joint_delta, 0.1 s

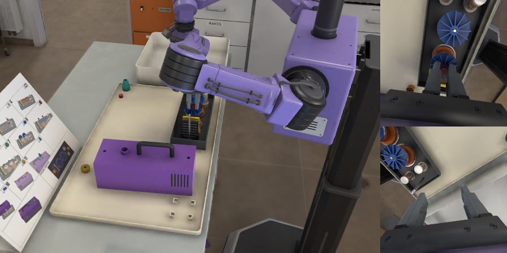R joints 112 40 70 100 76 98 -51, 505 -150 1032, 0 0 -100, 98 -21 0, 67. L joints 111 22 67 111 80 83 -18, 408 23 971, 0 0 -100, -97 -24 0, 16. Torso joints 786. Base. Camera 66 1076 1742, 25 -75 -62, -94 -33 2

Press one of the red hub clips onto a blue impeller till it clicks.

R500501500501500500501500 L498499499502498498504485 B500500500
